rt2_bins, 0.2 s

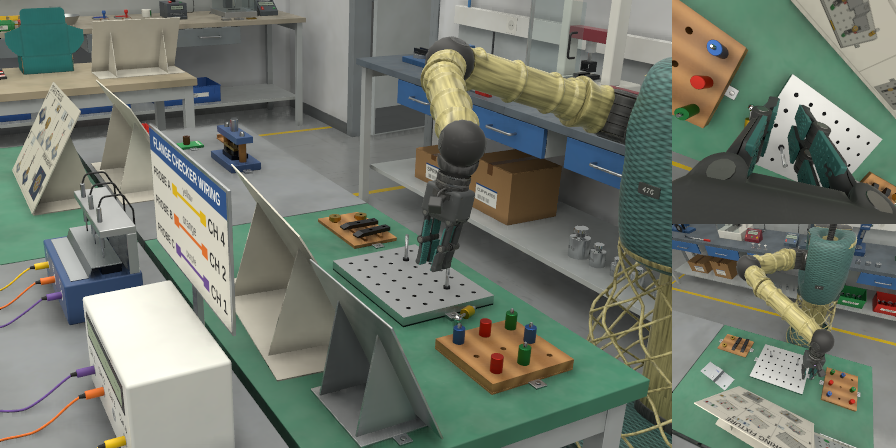R 859 36 134, 15 -7 -99, 23 -97 10, 24. Camera 1745 1141 753, -48 -80 -37, -86 51 1

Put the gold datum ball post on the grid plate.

0 122 134 124 120 155 131 200
